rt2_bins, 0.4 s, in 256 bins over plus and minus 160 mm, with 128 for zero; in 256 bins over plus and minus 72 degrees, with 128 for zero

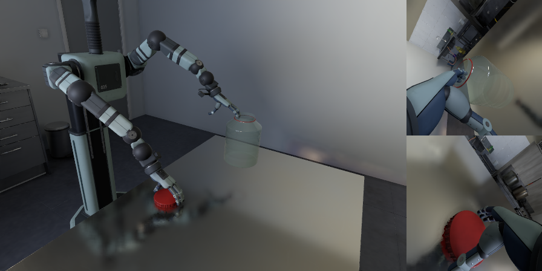R 663 -196 810, 4 1 -100, 100 8 4, 81, tips 13 -24 95, 17 101 97, 3 100 100, -11 99 97. L 664 217 1014, 0 0 -100, -97 -24 0, 81, tips 12 31 89, 17 -111 89, 3 -111 91, -11 -111 88. Camera 1171 -786 1410, -48 78 -40, 84 54 3

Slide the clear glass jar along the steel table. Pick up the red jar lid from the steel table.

0 128 128 127 128 128 128 0 128 132 131 128 123 131 128 122 131 128 122 131 97 121 128 128 128 128 0 128 128 128 128 128 128 128 128 128 128 128 128
